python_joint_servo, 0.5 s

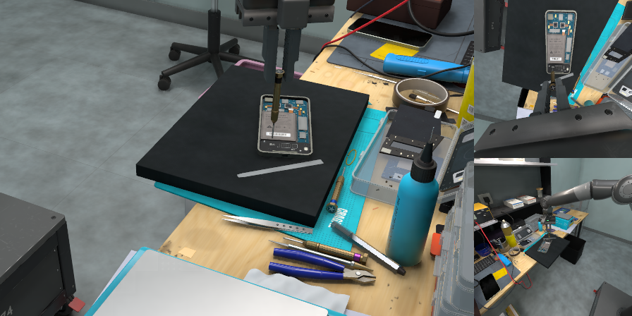R joints 7 55 20 56 -17 71 -116, 800 33 141, -1 0 -100, 80 60 0, 13. Camera 1056 -688 532, -32 76 -57, 91 42 4
arm.servo_j([0.120, 0.967, 0.355, 0.979, -0.301, 1.247, -2.024])
arm.gripper.move(0.013)

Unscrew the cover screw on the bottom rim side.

arm.servo_j([0.017, 0.987, 0.130, 0.899, -0.104, 1.263, -0.942])
arm.gripper.move(0.009)
